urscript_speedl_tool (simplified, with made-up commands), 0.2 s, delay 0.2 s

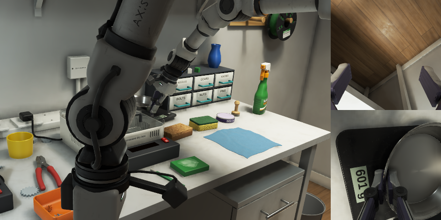R -19 431 1317, -39 92 7, -67 -33 66, 5. L -62 353 389, 0 100 0, -8 0 -100, 96. Camera 477, 2 31 95, 100 -7 0

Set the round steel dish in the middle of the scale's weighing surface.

right: speedl(in_tool([-0.001, -0.002, 0.005, 0.01, 0.01, 0.00]), a=5)
right: rq_move(162)
left: speedl(in_tool([0.000, 0.000, 0.000, 0.00, 0.00, 0.00]), a=5)
left: rq_move(0)
